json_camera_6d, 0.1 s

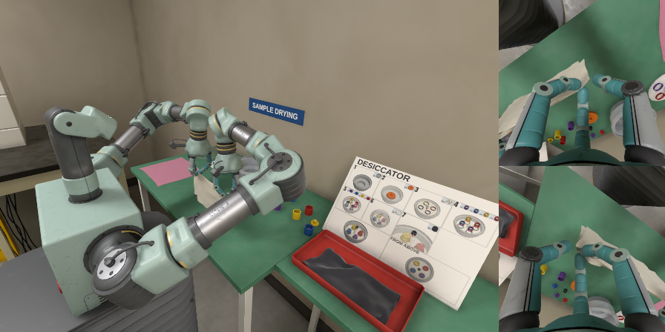R -59 97 798, 6 94 33, -65 -21 73, 12, tips 0 -26 147, 10 3 142, -6 1 143. L -197 23 939, -12 84 53, -64 -48 61, 12, tips 0 27 147, 11 -4 142, -5 0 141. Base. Camera 616, 3 -90 -44
{"right": {"position": [-0.059, 0.097, 0.798], "rotation": [-0.754, 0.265, -0.601, -0.654, -0.214, 0.726], "gripper": 0.012, "thumb": [0.000, -0.026, 0.147], "index": [0.010, 0.003, 0.142], "middle": [-0.006, 0.001, 0.143]}, "left": {"position": [-0.197, 0.023, 0.939], "rotation": [-0.761, 0.265, -0.593, -0.638, -0.476, 0.606], "gripper": 0.012, "thumb": [0.000, 0.027, 0.147], "index": [0.011, -0.004, 0.142], "middle": [-0.005, 0.000, 0.141]}, "base": [0.000, 0.000, 0.000]}

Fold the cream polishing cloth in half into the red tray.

{"right": {"position": [-0.060, 0.097, 0.798], "rotation": [-0.754, 0.265, -0.601, -0.654, -0.215, 0.726], "gripper": 0.000, "thumb": [0.000, -0.026, 0.147], "index": [0.003, 0.002, 0.139], "middle": [0.001, -0.001, 0.139]}, "left": {"position": [-0.198, 0.023, 0.939], "rotation": [-0.761, 0.265, -0.593, -0.638, -0.476, 0.606], "gripper": 0.000, "thumb": [0.000, 0.027, 0.147], "index": [0.004, -0.003, 0.140], "middle": [0.002, 0.001, 0.137]}, "base": [0.000, -0.007, 0.000]}
